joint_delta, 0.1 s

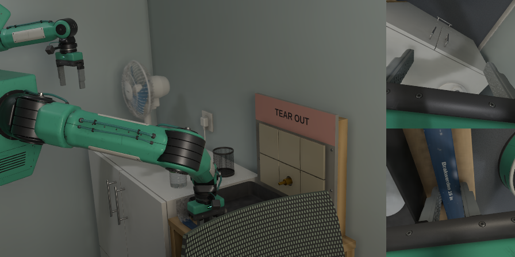R joints 68 66 -100 97 76 -61 -35, 512 -434 14, 0 1 -100, -94 33 0, 30. L joints 116 47 -96 107 110 -97 60, 533 222 442, 0 0 -100, 0 100 0, 110. Torso joints 659. Base. Camera -658 -1472 822, 71 65 -28, 66 -75 -6

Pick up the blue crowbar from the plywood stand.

R530528520543503459512471 L501502500502500500501500 B500500500
